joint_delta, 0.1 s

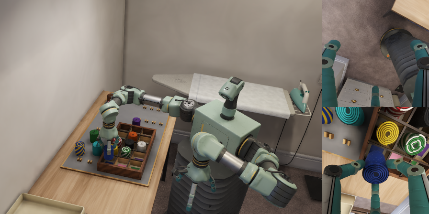R joints 78 70 -68 110 -135 127 56, 425 -403 944, 0 0 -100, -47 88 0, 48, tips 0 -31 146, 28 16 147, -28 16 146. L joints 117 37 -86 107 -109 129 -63, 422 163 1126, 0 0 -100, 0 -100 0, 142, tips 0 82 147, 71 -41 147, -71 -41 147. Torso joints 322. Base. Camera 1119 604 2014, -61 -58 -54, -73 67 10

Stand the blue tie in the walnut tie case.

R476503504505503476514485t500510497i487493495m513493495 B500500500
